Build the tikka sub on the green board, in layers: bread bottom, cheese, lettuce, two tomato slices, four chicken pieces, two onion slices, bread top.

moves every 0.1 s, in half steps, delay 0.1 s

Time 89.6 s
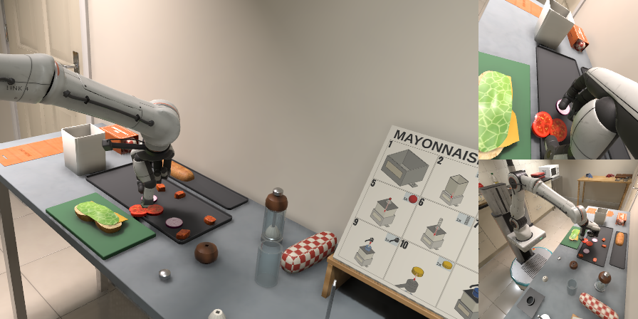C523 R443644506500600500472500596036t522527665i521606666m508562606r486557594l470555585e392542406

R484532492
R490532494502500500500
R494526496
R498514496
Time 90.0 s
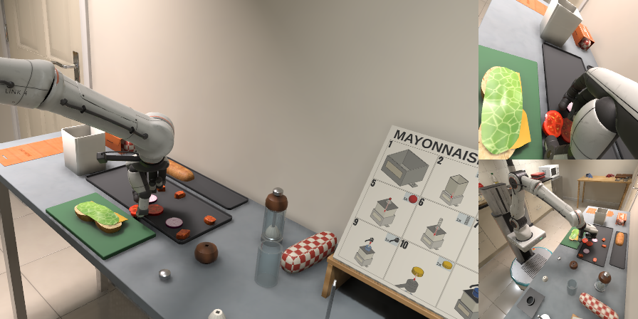C523 R440651505500600501471499596036t522527665i521606666m508562606r486557594l470555585e392542407

R498506496
hold
R500502498t500499500
hold
R498504498t500502496i501497495
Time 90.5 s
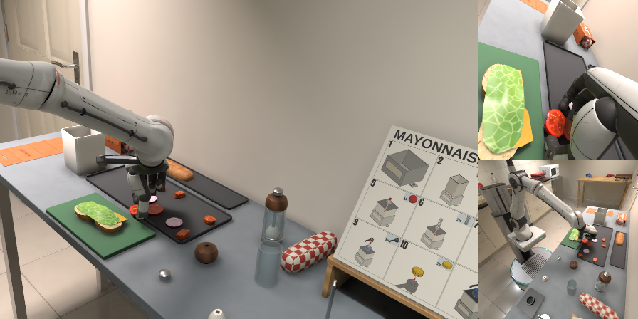C523 R440652505500600501471499596036t522527665i521606666m508562606r486557594l470555585e392543407

R498510496t501505491i502495491
R498516496t501504496i500499500
R500512498t500503499i500498500m500500498r499500498l501501498
R500506498t501505500i501495499m501499495r500500496l501501496
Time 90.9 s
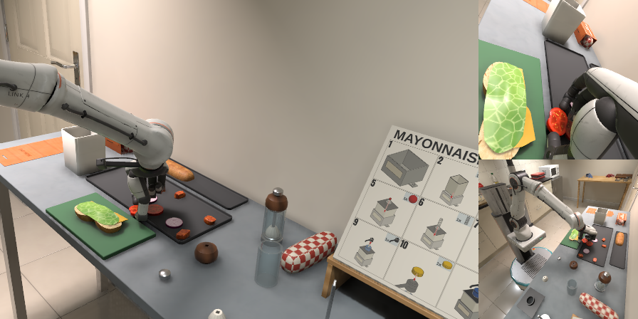C523 R440655505500600501471499596030t522531657i523603660m508562606r486557594l470555585e392543407

Ri501494496r500500496
Ri501495498m500500495r500500496l501501496
Rt501503499m500500495r500500496l501501496
Rt501503499i500497499m500500495r500500496
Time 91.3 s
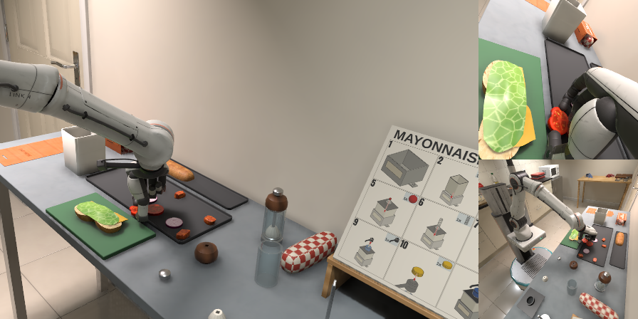C523 R440655505500600501471499596025t522534658i523600659m509561600r486557589l470556580e393543408

Ri501497498m500500496r500501496l500501497
Rt501505498i501495497m500500496r500501496l500501497
R500498498t502512496i502488495m500501497r499501497
R502498498t503522490i504479489m500502498r499502498l500501498
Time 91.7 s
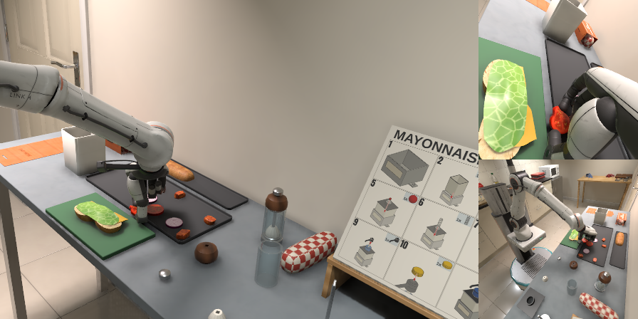C523 R440656505500600501471499596024t523535657i523598658m509561594r486558584l470558576e393543408

Rt503520491i504480491m500502498r499502498l500501498
Rt502511496i502490496m500501497r500502497l500501498
Rt501502501i500499502m500501497l500501498
Rt500498503i499502504m500501496r500501497l500501497
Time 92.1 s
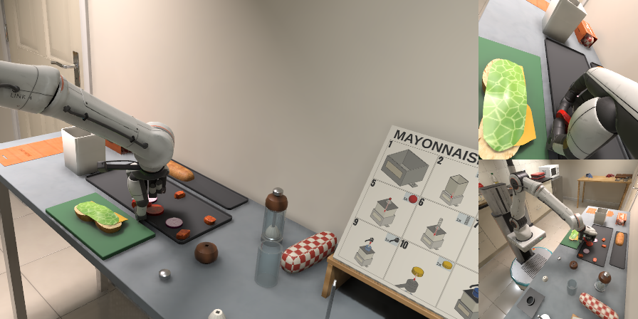C523 R441656505500600501471499596000t525554649i527580650m509563591r486559581l469559573e393543408

Rt499497503i499503504m500501496r499501497
Rt499497503i499502503m500501499r499502498l500500499
Rt499499502m500499504r500500502l501499503
Ri500500501m500498507r500499505l501498505
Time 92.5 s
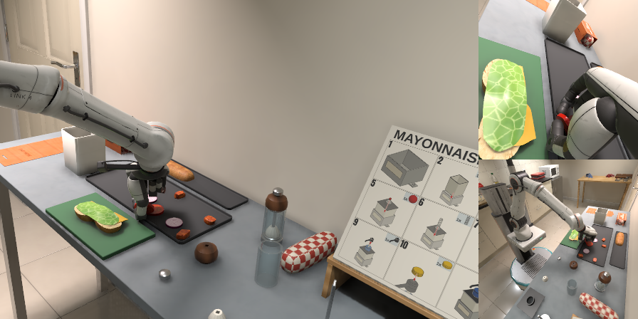C523 R441656505500600501471499596002t525551653i526583654m509565586r486561578l468560571e393543408

Rm500498507r500499505
Rt500501500r500499504l501499503
R500498498m500500503l501499502
R500496498i500499501l501499502
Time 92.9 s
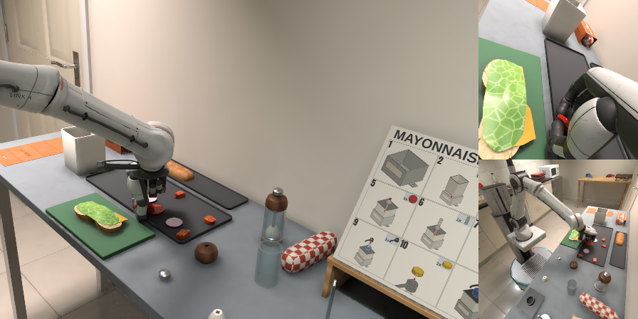C523 R441655505500600501471499596000t525551654i526583655m509562594r486559584l469558576e393543408

R500494498r500500501
R500490498
R500488498t500501500i500499500
R500486498m500500501
